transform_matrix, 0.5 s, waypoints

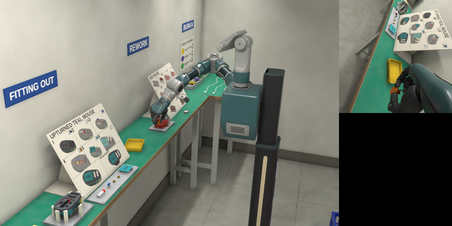R 484 -70 890, 25 -15 -96, 34 94 -6, 4, tips 18 33 107, 18 59 108, 6 45 63, -10 43 56, -22 42 51. Base. Camera -220 1702 1656, 32 -88 -35, -94 -34 1
matrix: -0.908 0.340 0.245 0.484 0.310 0.938 -0.154 -0.070 -0.282 -0.063 -0.957 0.890; gripper: 0.004; thumb: 0.018 0.033 0.107; index: 0.018 0.059 0.108; middle: 0.006 0.045 0.063; ring: -0.010 0.043 0.056; little: -0.022 0.042 0.051
base: 0.000 0.000 0.000

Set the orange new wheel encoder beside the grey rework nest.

matrix: -0.908 0.341 0.245 0.484 0.310 0.938 -0.154 -0.070 -0.282 -0.064 -0.957 0.890; gripper: 0.000; thumb: 0.018 0.041 0.102; index: 0.020 0.050 0.104; ring: -0.011 0.043 0.056
base: -0.001 -0.029 0.000
